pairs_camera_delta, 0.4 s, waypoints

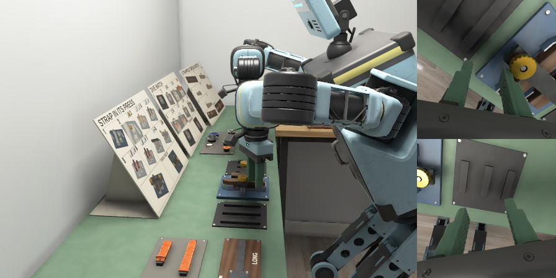R 131 -25 1311, 2 95 30, -29 -28 92, 46. L 129 114 1085, 2 95 30, -35 -27 89, 35. Base. Camera 500, -2 -95 -30

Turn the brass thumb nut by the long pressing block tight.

R: position x=-1 y=+0 z=+0 | L: position x=-38 y=+4 z=-9 rotation rx=-0.3 ry=-0.3 rz=+0.2 grip=+1 | base forward=+0 left=+0 turn_left=+0.0
